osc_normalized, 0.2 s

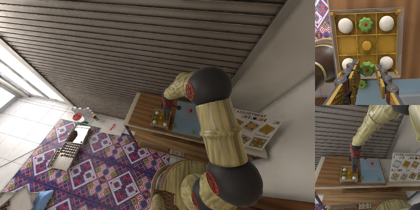R 493 186 113, -1 0 -100, 100 -9 0, 31. Base. Camera 35 183 945, 56 9 -83, 15 -99 -1

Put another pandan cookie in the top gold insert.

[0.001, -0.008, -0.080, 0.000, 0.000, 0.000, 0.56, 0.000, 0.000, 0.000]
